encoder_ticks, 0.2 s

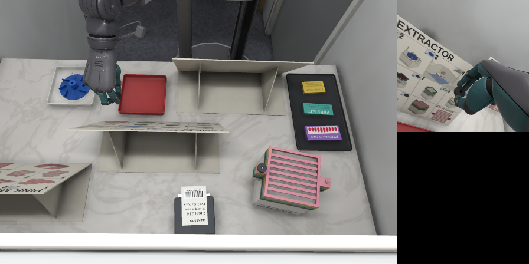R joints 36 100 131 16 -67 -27, 647 -360 270, 0 1 -100, 98 -19 0, 19, tips 15 30 122, 23 64 123, 6 64 122, -8 29 64, -17 31 57. Torso joints 704. Base. Camera 1035 -166 902, -40 4 -92, 3 100 3
2458,3186,131,2232,1288,1744,19,15,30,122,23,64,123,6,64,122,-8,29,64,-17,31,57,704,0,0,2048

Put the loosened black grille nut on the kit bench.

2498,3181,166,2255,1284,1693,4,16,44,117,23,57,121,6,57,120,-8,29,63,-16,31,57,704,0,0,2048
